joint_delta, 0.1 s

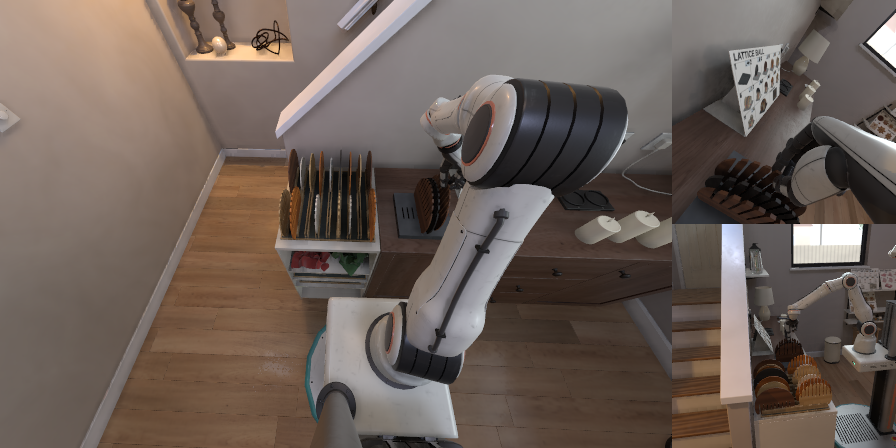R joints 11 19 105 -62 67 87, 586 -230 210, 1 2 -100, -2 -100 -2, 0, tips 21 56 177, 33 77 178, 9 77 178, -14 60 80, -31 60 73. Torso joints 578. Base. Camera 12 158 811, 54 2 -84, 3 -100 0

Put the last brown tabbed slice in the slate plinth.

R500500504500497503500t502515495i498493498m499494498r500500500l501500500 B500500500
